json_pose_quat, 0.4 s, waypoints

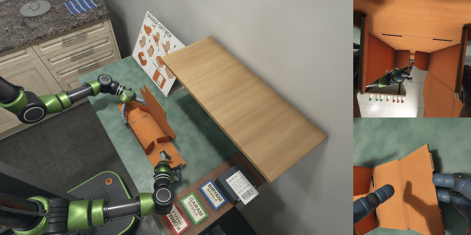R 512 -214 35, 55 32 -77, -7 -91 -42, 48, tips 0 -32 130, 12 33 129, -12 32 131. L 499 99 45, -1 -90 -44, 100 -1 0, 126, tips 0 80 143, 12 -68 147, -12 -68 145. Base. Camera 349 -474 925, 30 44 -85, 83 -55 1
{"right": {"position": [0.512, -0.214, 0.035], "rotation": [0.196, -0.937, 0.094, -0.273], "gripper": 0.048, "thumb": [0.000, -0.032, 0.130], "index": [0.012, 0.033, 0.129], "middle": [-0.012, 0.032, 0.131]}, "left": {"position": [0.499, 0.099, 0.045], "rotation": [0.371, 0.603, 0.596, -0.378], "gripper": 0.126, "thumb": [0.000, 0.080, 0.143], "index": [0.012, -0.068, 0.147], "middle": [-0.012, -0.068, 0.145]}, "base": [0.000, 0.000, 0.000]}

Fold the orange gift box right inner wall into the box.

{"right": {"position": [0.508, -0.194, 0.060], "rotation": [0.236, -0.944, 0.023, -0.229], "gripper": 0.042, "thumb": [0.000, -0.032, 0.129], "index": [0.012, 0.024, 0.129], "middle": [-0.012, 0.031, 0.131]}, "left": {"position": [0.499, 0.097, 0.042], "rotation": [0.372, 0.605, 0.595, -0.377], "gripper": 0.116, "thumb": [0.000, 0.066, 0.148], "index": [0.012, -0.049, 0.150], "middle": [-0.012, -0.058, 0.148]}}
